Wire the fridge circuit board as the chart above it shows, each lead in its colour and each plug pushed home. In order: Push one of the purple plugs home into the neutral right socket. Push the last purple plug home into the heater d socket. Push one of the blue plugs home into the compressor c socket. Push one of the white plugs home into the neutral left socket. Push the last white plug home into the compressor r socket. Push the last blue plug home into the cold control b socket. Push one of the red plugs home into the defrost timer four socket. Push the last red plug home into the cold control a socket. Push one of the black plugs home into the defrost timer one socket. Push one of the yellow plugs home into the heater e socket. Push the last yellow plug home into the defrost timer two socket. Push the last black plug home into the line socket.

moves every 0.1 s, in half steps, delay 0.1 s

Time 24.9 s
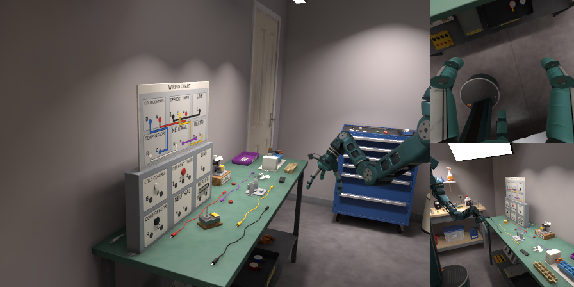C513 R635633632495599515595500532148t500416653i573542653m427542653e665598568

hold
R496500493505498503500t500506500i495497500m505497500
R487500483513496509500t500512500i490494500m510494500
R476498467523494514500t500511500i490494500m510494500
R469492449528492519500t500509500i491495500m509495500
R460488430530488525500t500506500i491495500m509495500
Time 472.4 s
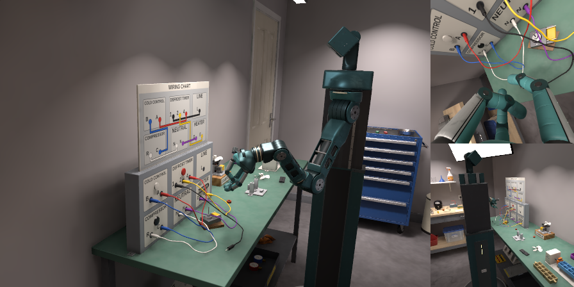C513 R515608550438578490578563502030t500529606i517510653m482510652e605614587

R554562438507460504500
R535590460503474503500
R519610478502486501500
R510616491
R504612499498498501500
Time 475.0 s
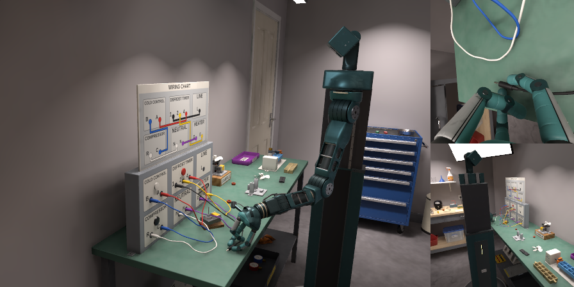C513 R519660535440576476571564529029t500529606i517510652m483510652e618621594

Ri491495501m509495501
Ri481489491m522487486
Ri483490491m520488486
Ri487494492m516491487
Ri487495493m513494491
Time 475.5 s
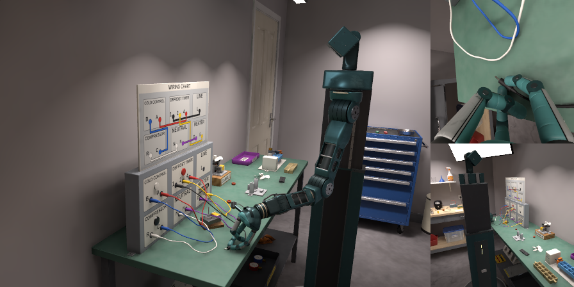C513 R519660535440577476571564529020t500529606i512507652m490506650e618621594

Ri487495493
Ri487495493
hold
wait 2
R500498500
hold
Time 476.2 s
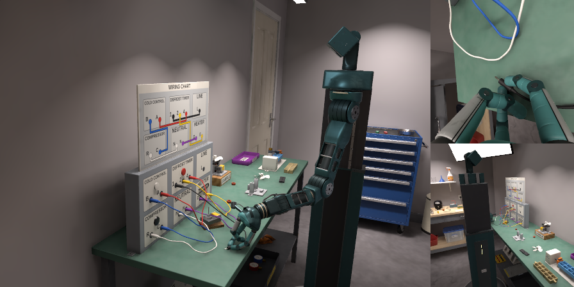C513 R519660535441577476571564529020t500529606i512507652m490506650e618621594

R498496501
R498494501
R500488500
R500482500
R500478500
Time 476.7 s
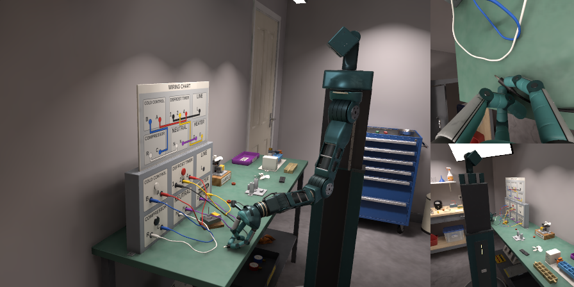C513 R519658535440577476571564529019t500529606i511506651m490506650e618621594

R500474500
R500478500
R500484500
hold
hold
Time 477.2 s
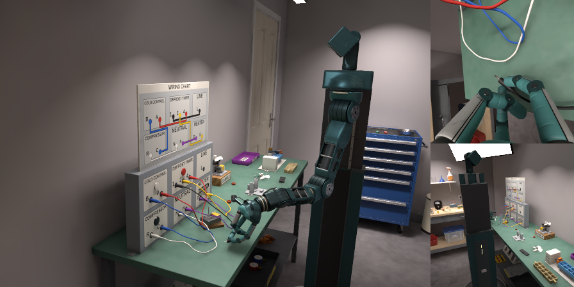C513 R519653535440577476571564529019t500529606i511506651m490506650e618621594

hold
hold
R499476511500512500500
R495450522500524500500
R495424535499530504500
R495406545498532507500
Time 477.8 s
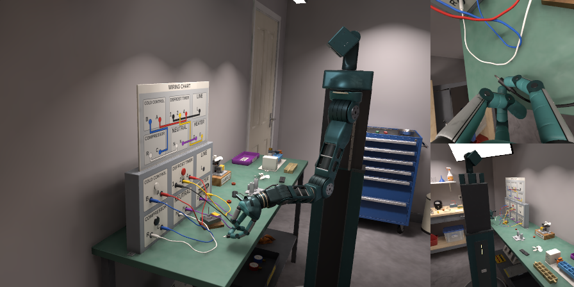C513 R519648537439577481573564523019t500529606i511506651m490506650e618621594

R497396552496530509500
R498396556497530511500
R502402564499530513500
R508404568501528510500
R509410574502528508500
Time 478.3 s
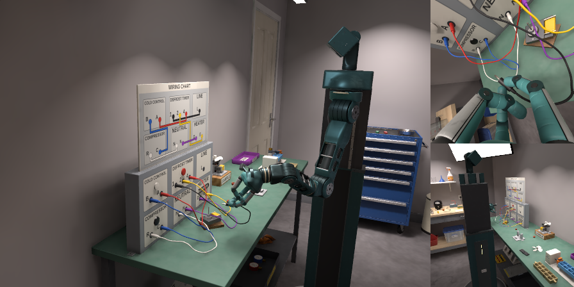C513 R518619554428570499570572499019t500529606i511506651m490506650e617620592

R511416580501528504500
R513424588501526502500
R513434596501528502500
R511456605502530499500
R507476612502530499500
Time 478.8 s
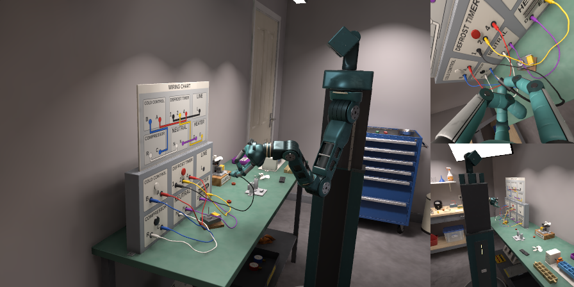C513 R521599575428567516565574483019t500529606i511506651m490506650e613619592

R499494616502530499500
R491508616501528498500
R477520611500522494500
R465532604499516490500
R454542599499508488500
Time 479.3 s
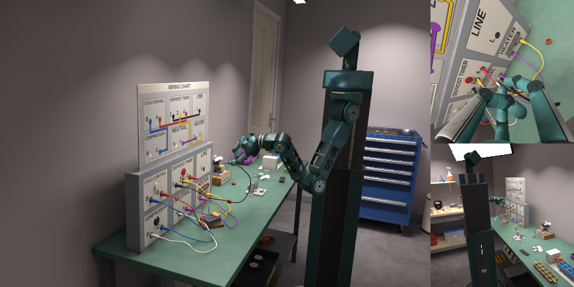C513 R519599609437570534561572467019t500529606i511506651m490506650e609619601

R445552591496502486500
R440554578493496487500
R438552564491492488500
R447540543492494494500
R459524525
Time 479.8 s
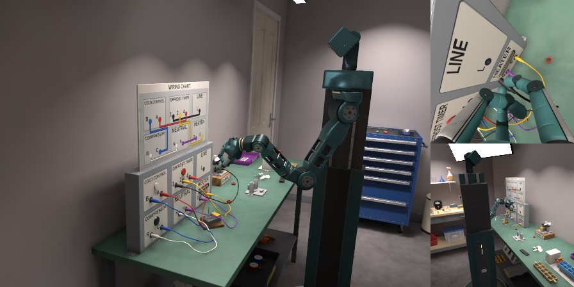C513 R506612629446578530569562464019t500529606i511506651m490506650e603617610

R478512510
R494502500500498500500
hold
hold
hold
